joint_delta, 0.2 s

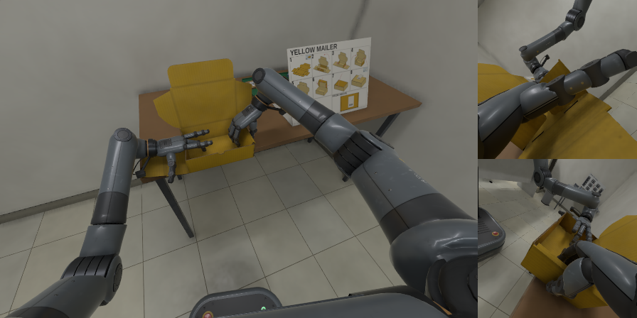R joints 63 32 -43 59 97 -87 -72, 644 -94 777, 0 0 -100, -24 97 0, 30, tips 20 29 125, 26 75 125, 6 75 125, -15 72 121. L joints 24 14 3 86 81 -81 -71, 608 103 745, 20 -54 -82, -11 82 -57, 96, tips 123 0 32, 34 -146 92, 6 -90 130, -22 -148 93. Torso joints 507. Base. Head -7 49. Camera 125 -10 1259, 66 -8 -75, -12 -99 0

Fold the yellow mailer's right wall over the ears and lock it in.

R502496500490500500494483t505529492i499488499m500488497r500492498 L497499494485494500485490t500500500i501498497m500515499r500500500 T499 B500500500
